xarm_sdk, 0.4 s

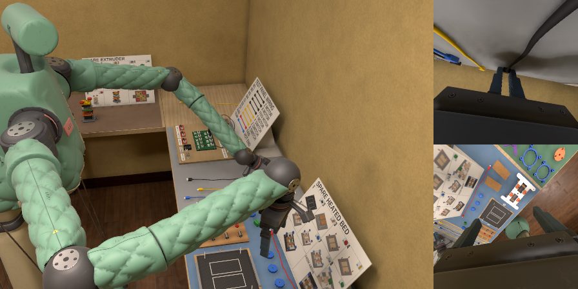R 729 -596 433, 0 0 -100, -65 -76 0, 110. L 1025 150 15, 81 -12 -57, 14 99 0, 14. Base. Camera 423 -1307 1246, 17 81 -56, 98 -19 2
right.set_servo_cartesian([728.7, -596.2, 433.3, -179.9, 0.1, -40.2])
right.set_gripper_position(850)
left.set_servo_cartesian([1025.2, 149.8, 15.1, 180.0, 55.0, 171.8])
left.set_gripper_position(110)
base.move(0.0, 0.0, 0.0)

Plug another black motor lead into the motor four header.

right.set_servo_cartesian([729.7, -596.1, 432.7, -180.0, 0.1, -40.2])
left.set_servo_cartesian([1017.5, 153.2, 34.1, 180.4, 54.5, 173.4])
left.set_gripper_position(0)
base.move(0.1, 0.0, 0.0)
